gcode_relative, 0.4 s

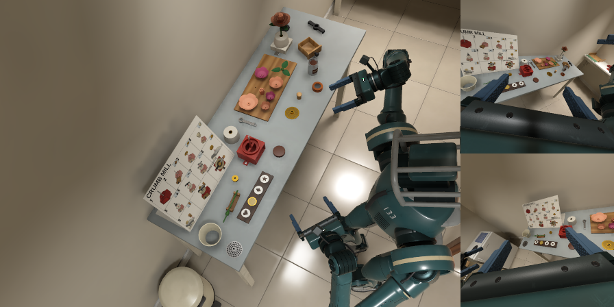R 250 -311 521, 90 7 -42, -6 -95 -29, 110. L 374 45 439, 32 -87 -37, -91 -38 12, 110. Base. Camera 465 418 1635, 12 -44 -89, -99 3 -15

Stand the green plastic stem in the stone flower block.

M100 (base) 41.0 33.3 11.7
